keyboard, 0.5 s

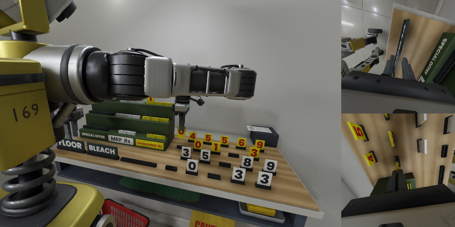R 58 277 724, 0 100 0, -27 0 -96, 5. L -431 305 677, 0 100 0, 28 0 96, 22. Base. Camera 399, 1 28 96, 100 -2 0

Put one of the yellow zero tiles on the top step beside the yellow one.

R> a42 r100 w23 x5
